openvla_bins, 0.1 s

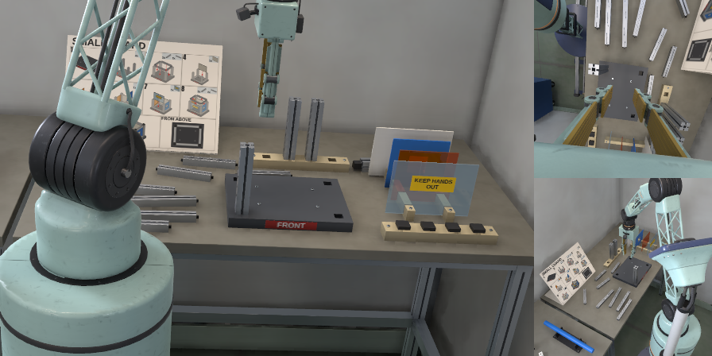R -1 -175 1776, -10 90 43, -9 -44 90, 53. Base. Camera 888, 9 -89 -44

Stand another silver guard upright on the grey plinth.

135 118 142 129 128 128 81 128 128 128
